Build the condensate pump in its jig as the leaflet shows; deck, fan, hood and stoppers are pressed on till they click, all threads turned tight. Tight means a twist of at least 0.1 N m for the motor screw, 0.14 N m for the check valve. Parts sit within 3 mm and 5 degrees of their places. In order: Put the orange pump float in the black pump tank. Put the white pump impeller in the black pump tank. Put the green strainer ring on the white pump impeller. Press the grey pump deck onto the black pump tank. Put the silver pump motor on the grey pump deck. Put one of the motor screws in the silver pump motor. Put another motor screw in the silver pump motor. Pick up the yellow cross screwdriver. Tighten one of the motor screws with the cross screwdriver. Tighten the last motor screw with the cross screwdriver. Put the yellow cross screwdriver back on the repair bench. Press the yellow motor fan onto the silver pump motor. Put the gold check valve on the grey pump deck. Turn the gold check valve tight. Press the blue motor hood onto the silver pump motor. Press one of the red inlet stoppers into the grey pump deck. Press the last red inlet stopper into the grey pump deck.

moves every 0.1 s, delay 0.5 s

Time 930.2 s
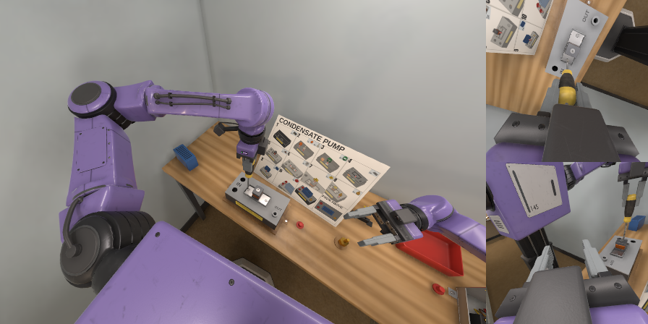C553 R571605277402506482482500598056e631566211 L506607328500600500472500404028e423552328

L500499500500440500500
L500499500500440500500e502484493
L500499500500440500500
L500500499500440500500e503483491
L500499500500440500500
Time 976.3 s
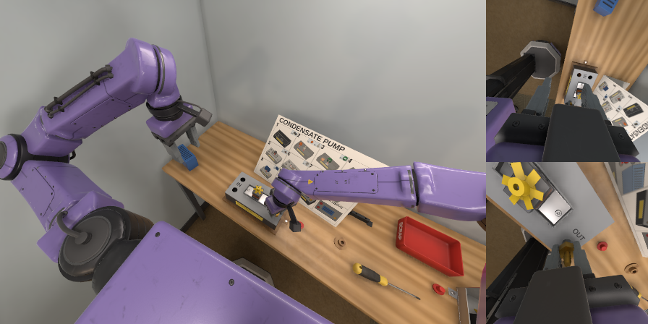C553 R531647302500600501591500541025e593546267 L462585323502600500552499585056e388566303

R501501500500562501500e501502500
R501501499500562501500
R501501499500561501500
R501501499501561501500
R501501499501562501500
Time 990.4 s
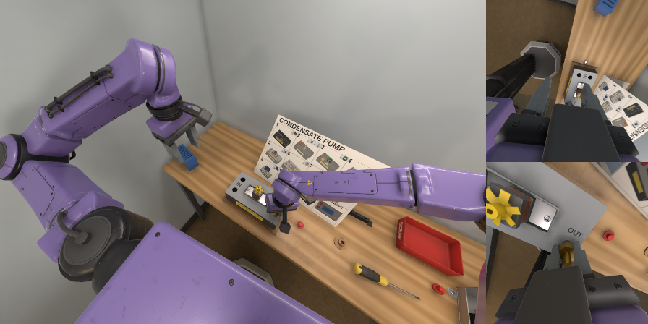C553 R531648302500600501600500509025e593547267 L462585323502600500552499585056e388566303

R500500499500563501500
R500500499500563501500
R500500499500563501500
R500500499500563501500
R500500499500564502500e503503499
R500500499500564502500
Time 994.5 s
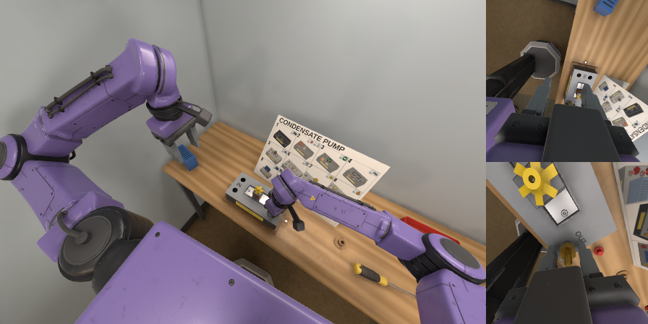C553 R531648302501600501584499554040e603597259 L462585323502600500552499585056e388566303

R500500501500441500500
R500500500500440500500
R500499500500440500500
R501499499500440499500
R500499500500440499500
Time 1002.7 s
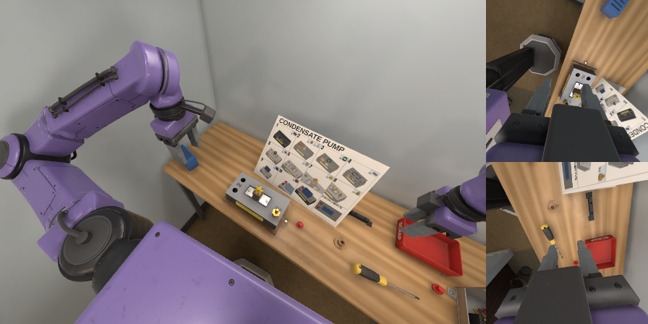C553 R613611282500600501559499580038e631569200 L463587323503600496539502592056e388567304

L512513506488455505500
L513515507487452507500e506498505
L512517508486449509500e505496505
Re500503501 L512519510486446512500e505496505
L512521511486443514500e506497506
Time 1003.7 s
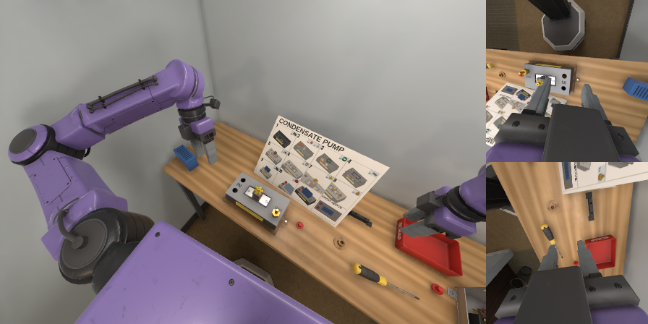C553 R613611282500600501559499580038e631569200 L473599328512595471421527555056e393566310

L498531522488436523500e505494504
L494532524489435524500e505495504
L490532525490436524500e505491503
L486532527491436523500e504491502
L481531528493437522500e503491501
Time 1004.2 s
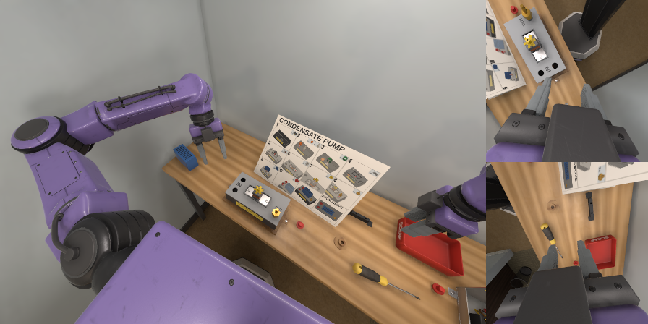C553 R613610282500600501559499580038e631569200 L478610335517591463409501459056e396563313

L477531528494438522500e502492500
L473529528496439521500e502492500
L469527529497441519500e502493500
L466524528498444518500e502490499
L464522527500446516500e502491499
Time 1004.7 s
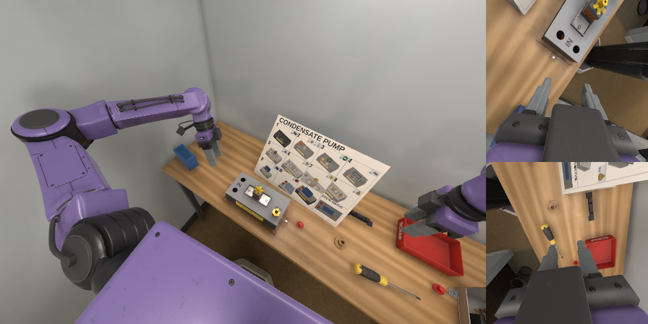C553 R613610282500600501559499580038e631569200 L474625347520592466496466406056e399559314

L463518526501449515500
L462515524502452513500
L462512522503456512500
L463510520504460510500
L465508518504464509500
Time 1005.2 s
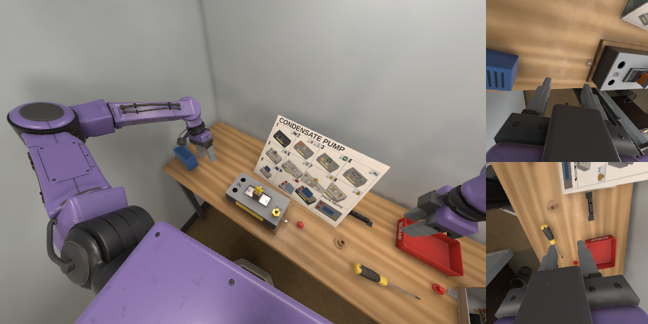C553 R613610282500600501559499580038e631569200 L461639360517596477584474453056e400555315

L468506515504468507500
L471504513504472506500
L475503511504477505500e499497498
L479501509503481504500
L484501506503486503500
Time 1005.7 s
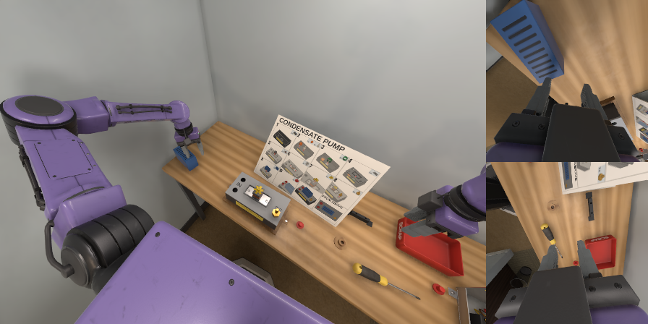C553 R613610282500600501559499580038e631569200 L443646372509599490596494526056e400552314

L490500504502491502500
L495500502
hold
hold
L500500500500500500531
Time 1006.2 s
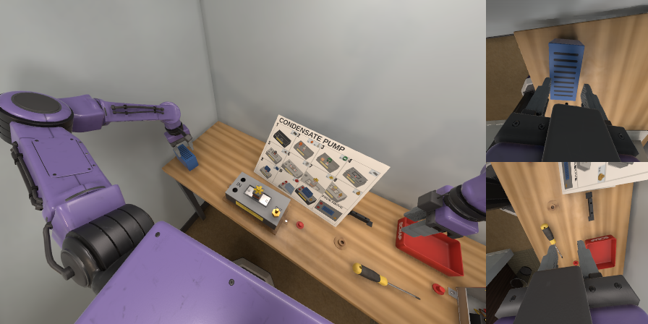C553 R613610282500600501559499580038e631569200 L430648378502600498576500565056e400549313

hold
hold
hold
L500501500
L500510500
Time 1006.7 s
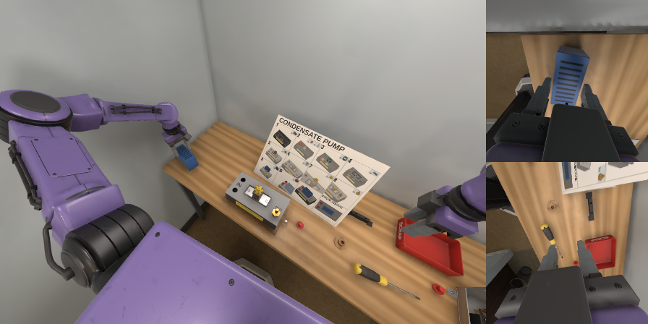C553 R613610282500600501559499580038e631569200 L427648379500600500571500571056e400549313

L500518500500499501500
L501522500
L501519500e503509506
L500511500e499508502
Le498504500
R500499499
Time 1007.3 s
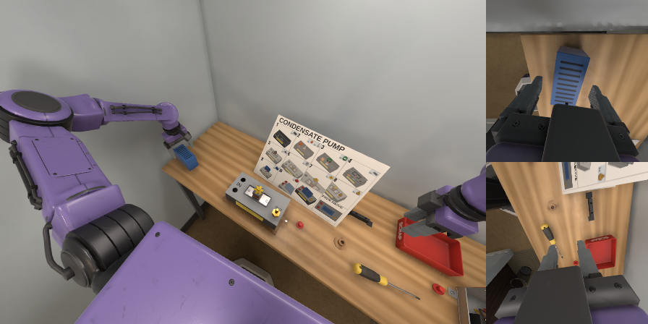C553 R613610282500600501559499580038e631569201 L427649379500600500571500571087e401549313

L500500500
hold
L500500500500500500460
L500500500500500500460
L500500500500500500460
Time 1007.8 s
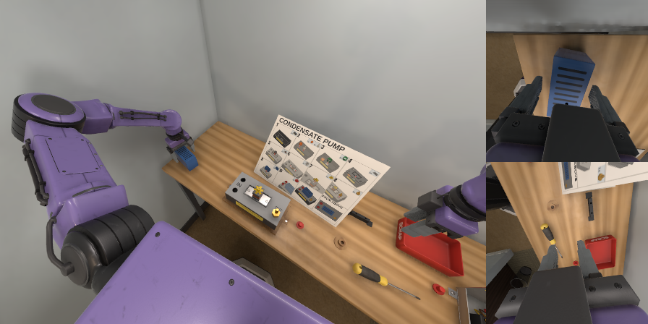C553 R613610282500600501559499580038e631569200 L427656379499600500570501571087e402552316

L500500500500500500460
L500500500501500500490
L500500500501500500490
L500500500500500500490
hold
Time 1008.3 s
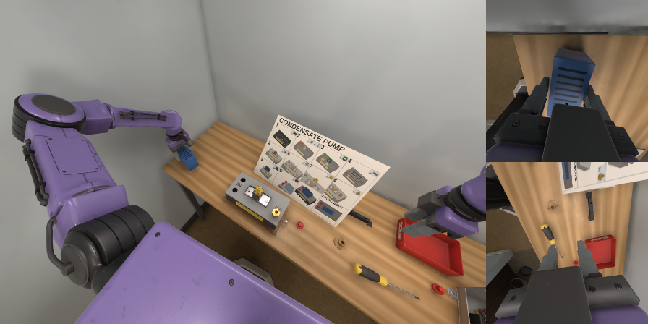C553 R613610282500600501559499580038e631569200 L427657379499600500570501571055e402552316

hold
hold
hold
hold
L505488497
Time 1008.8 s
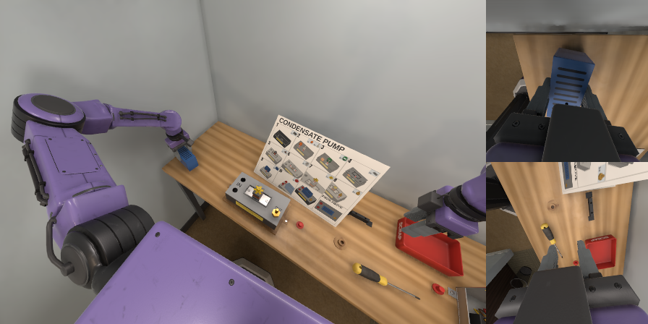C553 R613610282500600501559499580038e631569200 L428657379500600500570500571055e402552316

L511475493500499500500
L523466485
L534466477500498500500e503473489
L543469471500498500500e507472491
L546472470500497500500e511472493
L547474469499497500500e515472495
L547475469e518473496
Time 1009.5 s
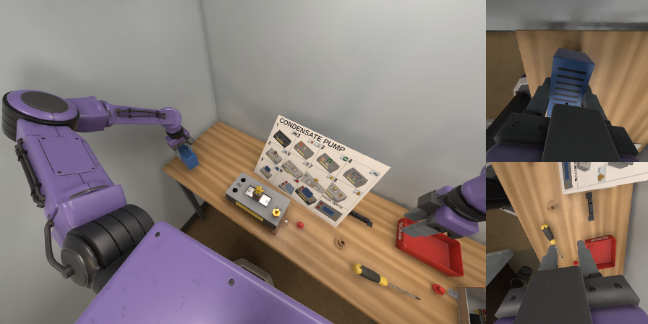C553 R613610281500600501559499580038e631569200 L430651377500600500570500572055e402550314

L547475468499498499500e520474496
L548475468500497499500e521475495
L548475468e523476495
L548476469499498500500e525477496
L548476469499498500500e527478496
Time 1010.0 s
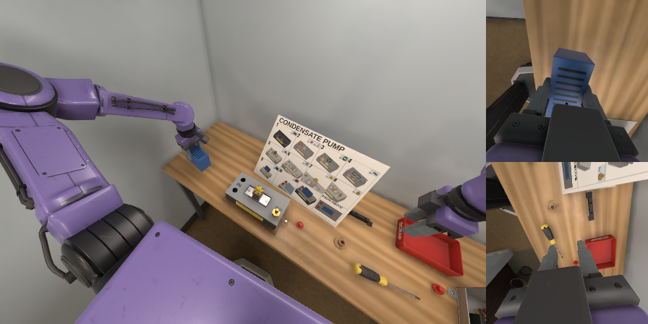C553 R613610282500600501559499580038e631569200 L450637364499600501567500575055e405536310

L548476469499497499500e527479495
L548475468500497499500e528480493
L548475468500497499500e529481492
L548475468e530482492
L548477468499498499500e531484492
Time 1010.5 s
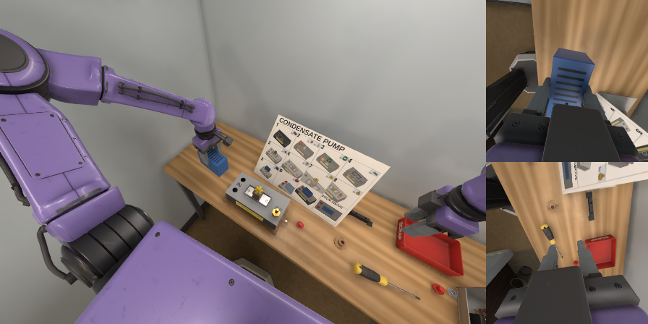C553 R613610282500600501559499580038e631569201 L472626350499600501564500577055e416524308

L549480467499498499500e534486492
L549487468499497499500e537489493
L545505471e541495499
L537525476499498499500e544502506
L524543484499498499500e542509513
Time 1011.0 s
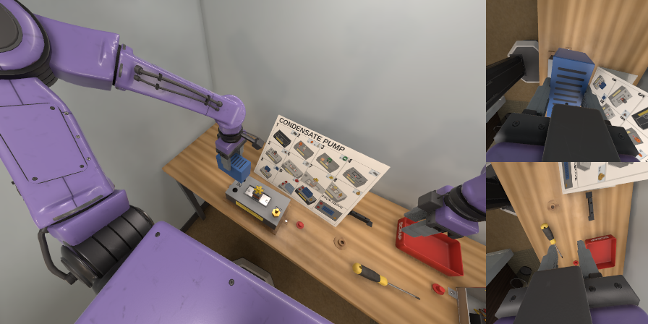C553 R613610282500600501559499580038e631569200 L494614336499600501560499580055e430514305

L512552493e537514516
L503549498e529515515
L500538499e522513512
L500521499e513508506
Le505504503
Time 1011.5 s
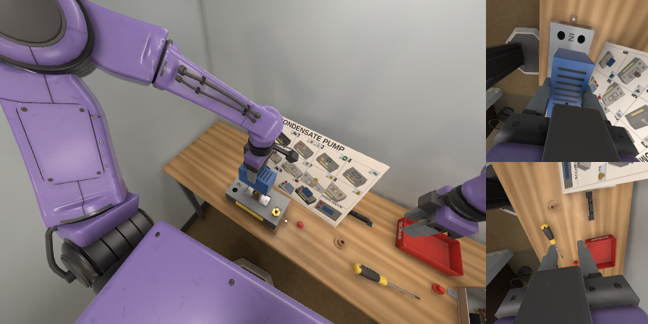C553 R613610282500600501559499580038e631569201 L514616323499600501557500582055e448510303

L500501499
hold
hold
L499501500500500501500
L499503499500499501500
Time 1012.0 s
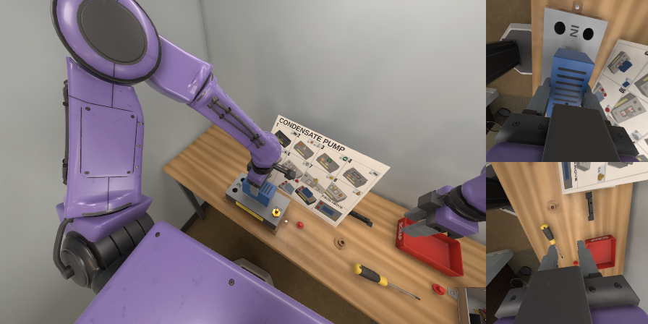C553 R613610282500600501559499580038e631569200 L516634322500600500556500583055e461516309

L499505499
L500507499
L500509500
L499510500
L499507500
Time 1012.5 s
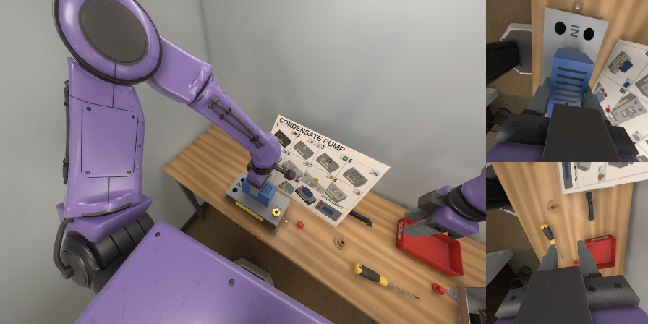C553 R613610282500600501559499580038e631569200 L515634322500600500556500583055e461516309

hold
hold
hold
L500505500
L500509500
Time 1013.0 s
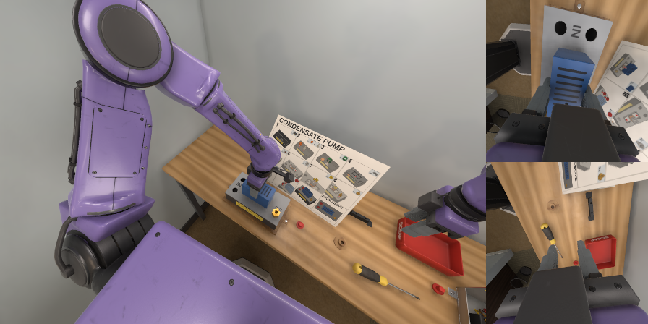C553 R613610282500600501559499580038e631569200 L515638322499600500556500583055e464517309

L500512500
L499515500
hold
hold
L499508499
L501501502
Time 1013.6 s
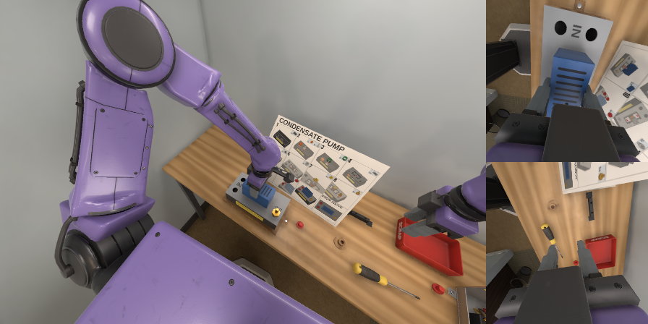C553 R613610282500600501559499580038e631569201 L516638322499600500556500583055e465518310

L501501502500500500500
R500500501
L500501501
hold
L500501501500500500513
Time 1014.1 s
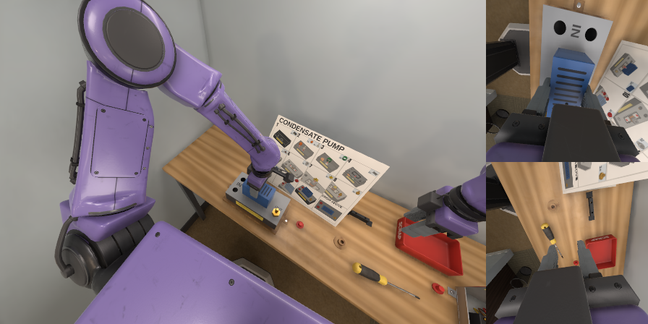C553 R613610282500600501559499580038e631569201 L516638322500600501556500583055e465518310

hold
hold
hold
hold
hold
L500485500
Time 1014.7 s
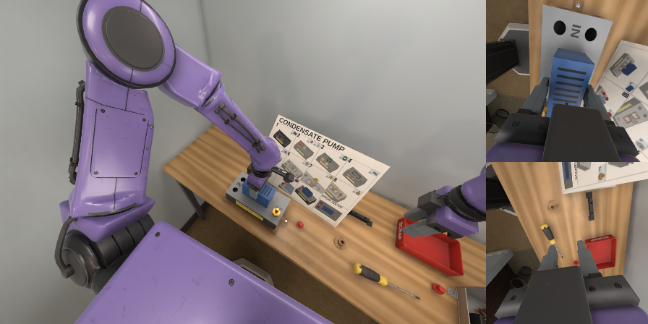C553 R613610282500600501559499580038e631569201 L516638322500600501556500583068e465517310

L503472498500503500500
L517466490500514500500e487492496
L533472480500527500490e501501502
L547483473499535500500e517509505
L553492470499537500500e529514505
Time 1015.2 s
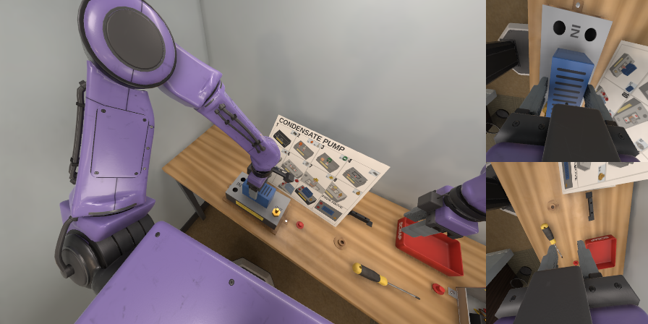C553 R613610282500600501559499580038e631569201 L516638322500600501556500583068e465517310

L555500468500537500500e536519506
L553505468500537500500e539522505
L549516470500537500500e542529505
L544528473499537500500e543535506
L536542479499537499500e540541507
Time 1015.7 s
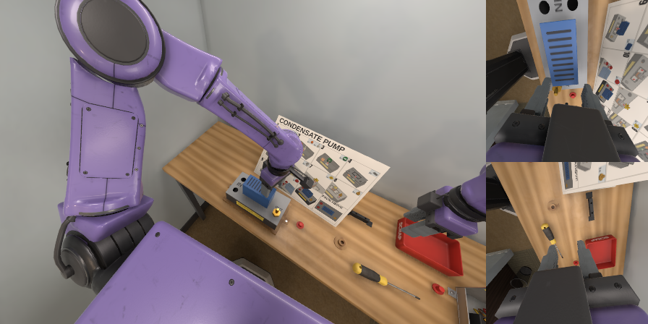C553 R613610282500600501559499580038e631569201 L529626315500600500581500559058e464516308

L528552485500537499500e534545508
L518559490500536499500e528548509
L510559494500535499500e521547509
L505551497500529499500e515541507
L502540499500521499500
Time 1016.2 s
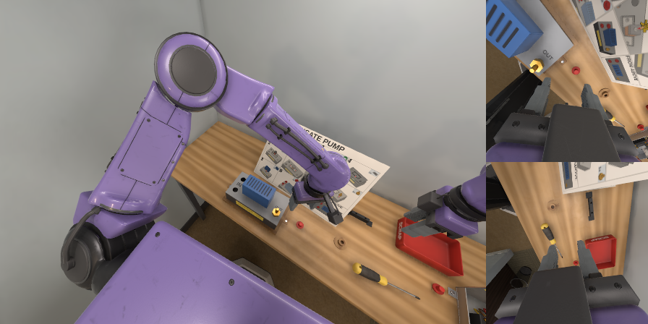C553 R613610282500600501559499580038e631569201 L552633301499600500600501502058e482528311

L500523500500512499500
L499511500
hold
hold
hold
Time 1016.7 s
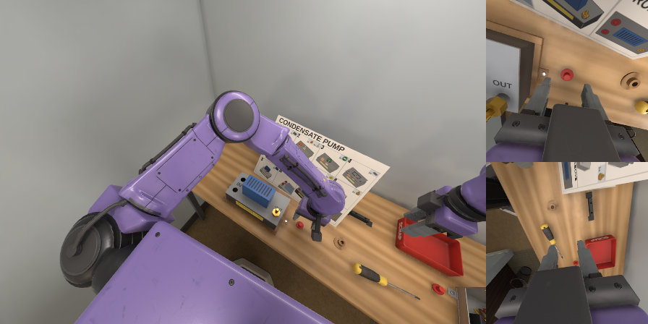C553 R613611282500600501559499580038e631569200 L559658297499600499587501450058e495549314

L499506501
L499512501501500499500
L499515500
L499512500
L499508500
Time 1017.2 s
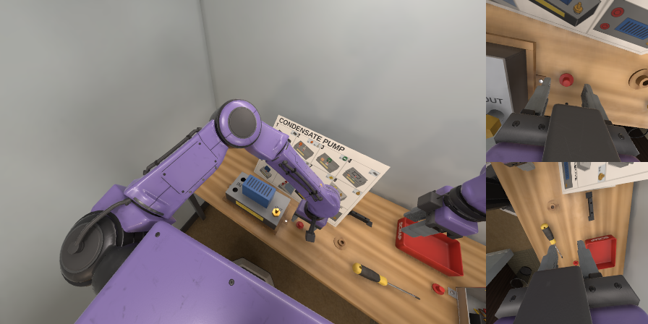C553 R613610282500600501559499580038e631569200 L559662297500600500583500444058e496554315

hold
hold
hold
L500499500500500500460
L500499500500500500460
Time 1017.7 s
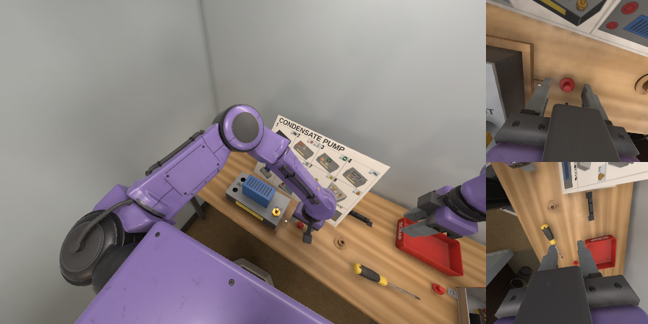C553 R613611282500600501559499580038e631569200 L558667297501600500583500444058e498556314

L500500500500500500460
L500500500500500500482
hold
hold
hold
hold
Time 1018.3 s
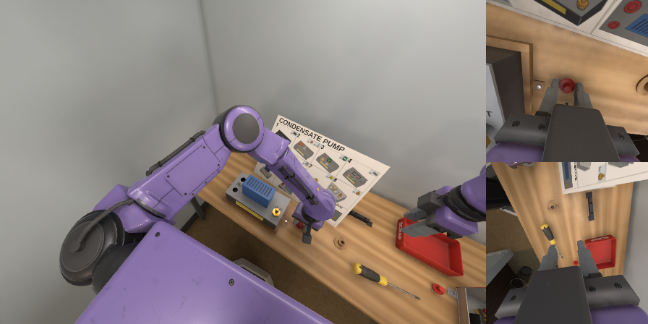C553 R613611282500600501559499580038e631569200 L558667297501600500583500444018e498556314

L499485500500504500500
L499470500500508500500e489484505
L498454501500514500500e482477508
L496447502500519501500e478475509
L494442505500521501500e475473509
L492442506500522501500e472475509
L487443510500522501500e469477509
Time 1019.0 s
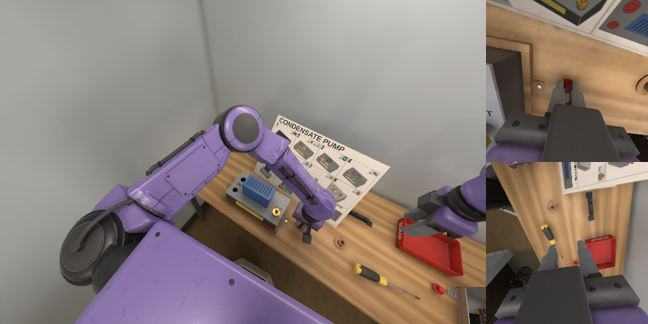C553 R613611282500600501559499580038e631569200 L558666297501600500582500443014e497555314

L482446514500522501500e464479510
L474452520500522501500e458483513
L467461525500522501500e454490515
L460475530500522501500e449497516
L455486534500522501500e447504516
